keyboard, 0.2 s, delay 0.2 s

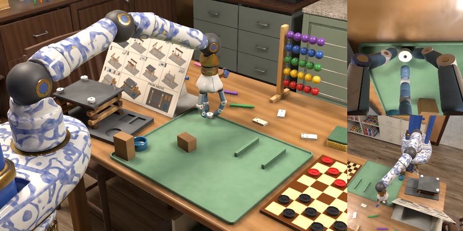R 94 806 1485, -1 100 0, 27 0 -96, 32, tips 0 -24 147, 20 12 147, -21 12 147. Base. Camera 840, -2 48 88, 100 4 0

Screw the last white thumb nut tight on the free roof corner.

> f1
